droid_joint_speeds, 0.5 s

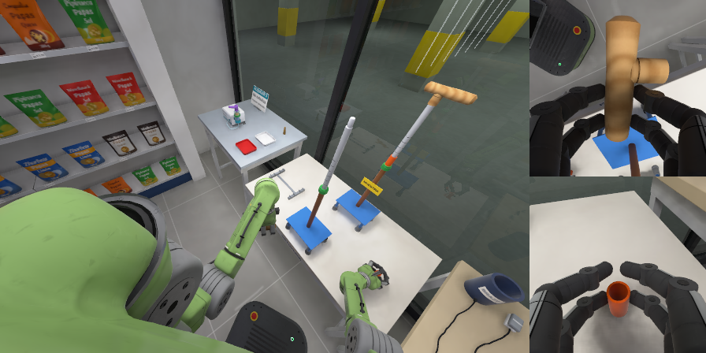R joints 3 -3 28 22 72 42 23, 523 -370 754, 60 -62 -50, -72 -70 0, 7, tips 19 -12 144, 18 10 144, -18 18 146, -18 -17 146. L joints -4 -27 56 82 57 -144 -86, 417 171 965, 0 0 -100, 84 55 0, 25, tips 19 22 146, 18 -19 146, -18 -20 146, -18 20 146. Torso joints 835. Base. Camera 103 33 1680, 60 28 -75, 42 -91 0

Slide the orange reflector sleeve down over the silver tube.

[-0.01, -0.36, 0.50, 0.06, 0.26, 0.00, -0.33, 1.00, 0.000, 0.000, 0.000, 0.000, 0.000, 0.000, 0.000, 0.000, 0.000, 0.000, 0.000, 0.000, 0.10, -0.09, 0.12, 0.02, 0.08, -0.10, 0.07, 0.92, 0.000, 0.002, 0.000, 0.000, -0.004, 0.002, 0.000, -0.002, 0.001, 0.000, 0.004, 0.003, 0.000, 0.000, 0.000, 0.000]
